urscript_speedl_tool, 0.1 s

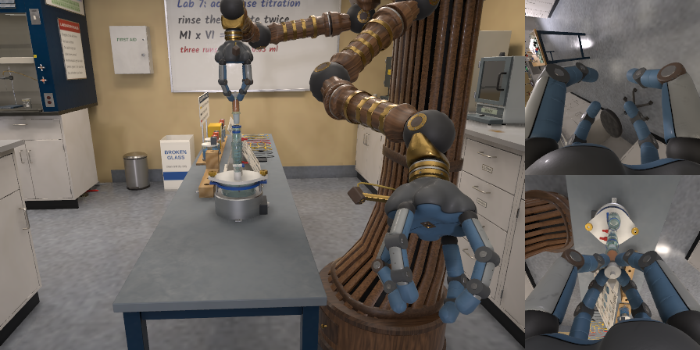R -95 97 1305, 0 100 0, -79 0 61, 21, tips 0 -20 178, 20 0 179, 0 20 178, -20 0 179. L 221 304 431, -22 67 -71, -62 46 64, 70, tips 0 45 179, 45 0 179, 0 -45 179, -45 0 179. Base. Camera 522, 0 28 96, 100 1 0

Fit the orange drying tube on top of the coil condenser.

speedl(in_tool([0.003, 0.008, 0.025, 0.00, 0.00, 0.00]), a=5) # right
rq_move(247) # right
set_thumb([0.000, 0.000, 0.000]) # right
set_index([0.000, 0.000, 0.000]) # right
set_middle([0.000, 0.000, 0.000]) # right
set_ring([0.000, 0.000, 0.000]) # right
speedl(in_tool([0.000, 0.000, 0.000, 0.00, 0.00, 0.00]), a=5) # left
rq_move(163) # left
set_thumb([0.000, 0.000, 0.000]) # left
set_index([0.000, 0.000, 0.000]) # left
set_middle([0.000, 0.000, 0.000]) # left
set_ring([0.000, 0.000, 0.000]) # left
set_base([0.000, 0.000, 0.00])
